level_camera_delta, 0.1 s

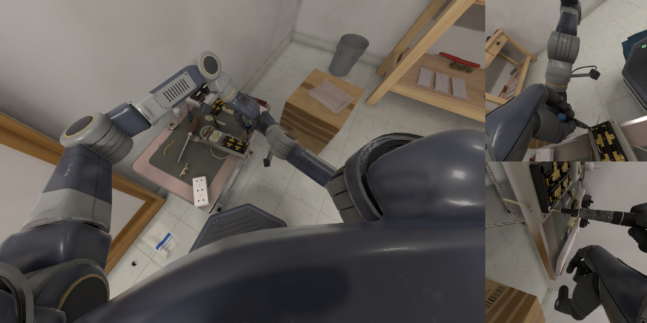R 114 562 456, 43 59 68, -85 0 53, 13, tips 18 27 106, 18 67 108, 7 44 74, -10 40 66, -21 39 59. L 18 478 370, 6 100 3, -96 5 27, 5, tips 17 -37 124, 23 -56 125, 6 -57 125, -10 -43 56, -22 -42 51. Camera 1083, 0 90 44, 100 0 0

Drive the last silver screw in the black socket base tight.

R500500500500500500501t500500500m500500500r500500500l500500500 L500502499499502500495t496486495i498508497m500508497r500501500l501501501
